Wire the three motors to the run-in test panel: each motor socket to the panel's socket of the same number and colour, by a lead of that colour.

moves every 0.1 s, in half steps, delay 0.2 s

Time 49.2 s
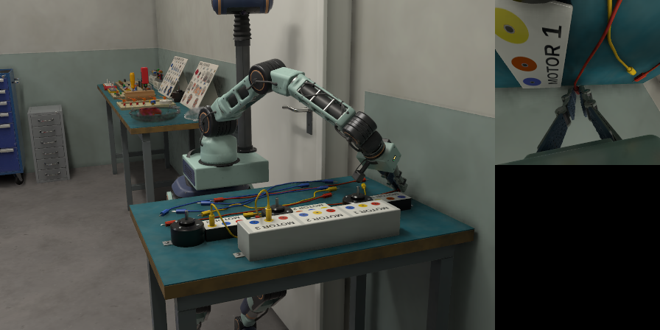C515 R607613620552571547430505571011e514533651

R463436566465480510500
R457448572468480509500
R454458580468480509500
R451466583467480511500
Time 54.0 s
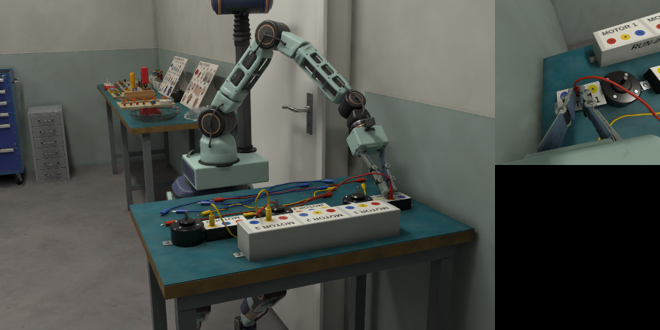C515 R593613598522572434405500468011e522511690

hold
R499498502500500500510
R499498502500500500506
hold
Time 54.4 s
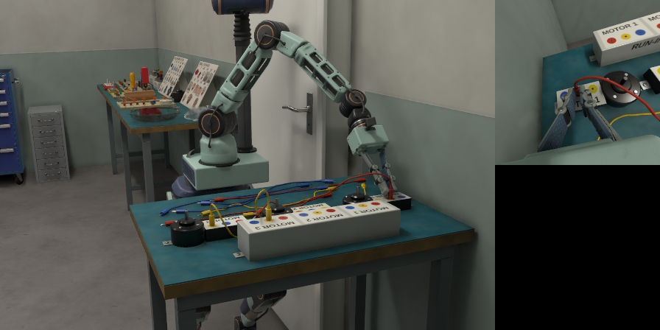C515 R593613598522573435405500468014e521511689

hold
R500498500
R497488503501500503500
R491476508501498504500
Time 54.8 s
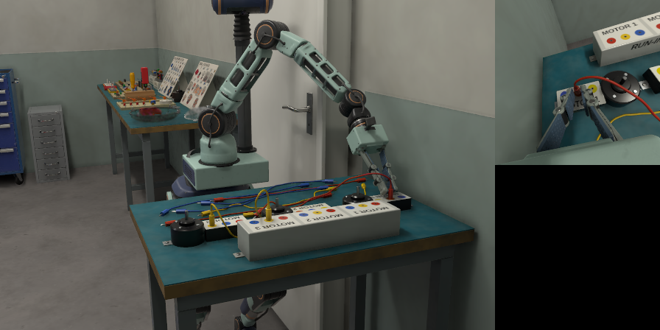C515 R593612599522573435405500468017e521511689

R484460512501492509500
R474450515503486518500
R467450513505482525500
R461458511506478529500
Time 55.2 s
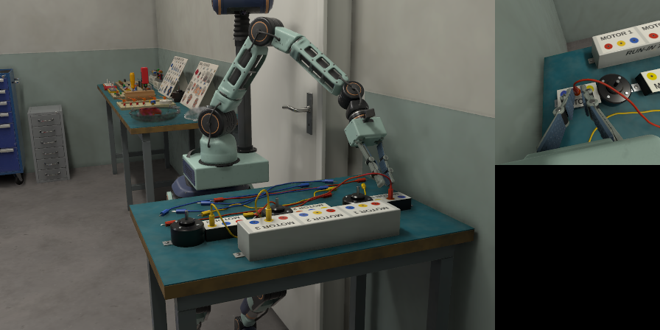C515 R590604601520575437408493462017e513507689

R455468509508478530500
R450474507505478531500
R446482504505476531500
R444486504507476531500
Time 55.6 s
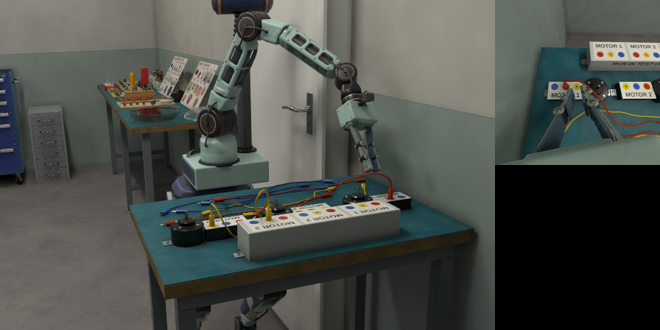C515 R582597603514581443417479449017e506504689

R443492501507478531500
R443494501506478529500
R442498499505476531500
R444500499505478531500
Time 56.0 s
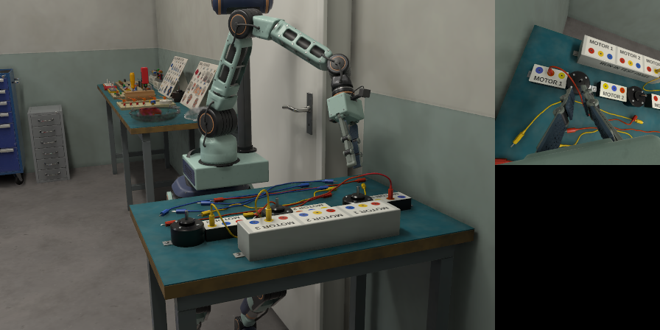C515 R570594604505585448434464434017e500501689

R446502500505478531500
R442504497507478531500
R442506497507478531500
R444508497506478529500
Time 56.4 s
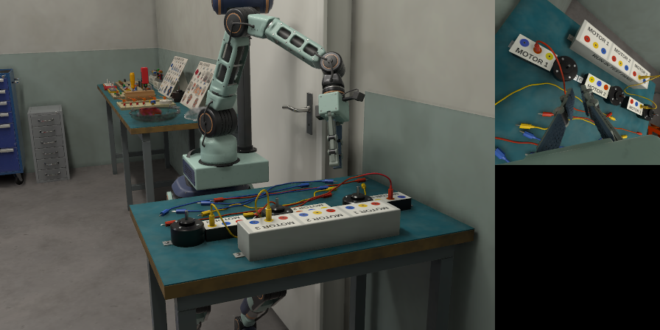C515 R557594604495587452456454423017e497500689

R446506500506476529500
R446508498505478531500
R446508498505478531500
R446510500505478531500
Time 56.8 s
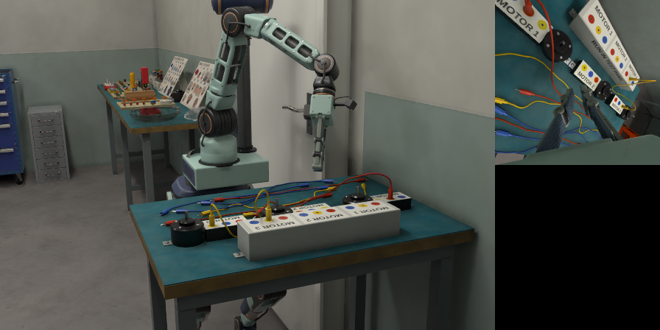C515 R544596603482587454484451414017e495500689

R446510500505478531500
R448514499505476531500
R448514499506478529500
R448516500506478529500
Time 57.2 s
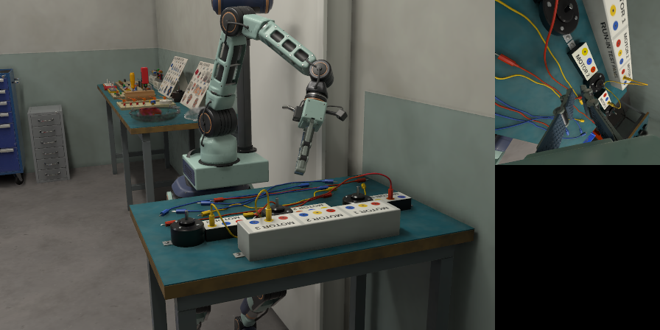C515 R532598603471583453511454412017e494499689

R449518503507478531500
R451520504507478531500
R451522504506478529500
R453526504506476529500
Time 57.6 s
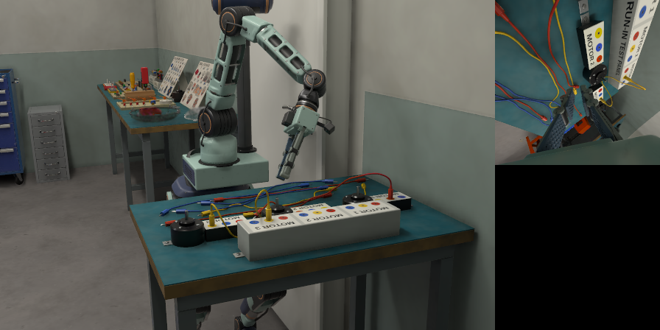C515 R522601603462579451533462414017e494499689

R457526503506478529500
R463526503504480526500
R472520504502486520500
R480514504503490511500
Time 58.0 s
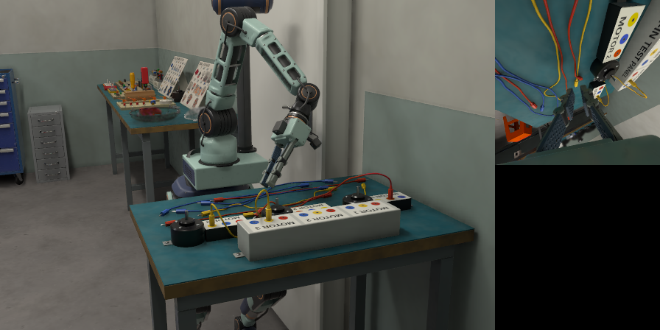C515 R511608604454571446556476421017e495500688

R491508501503496505500
hold
hold
hold
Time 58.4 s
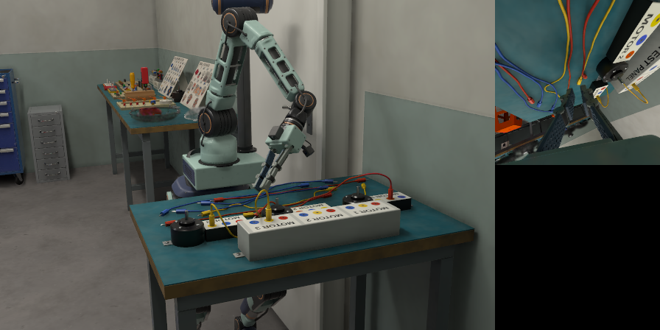C515 R508610604453569445561481423017e495500687

R500502494504496501503
R498504485508492500500
R496510472516486501500
R495516463523480501500
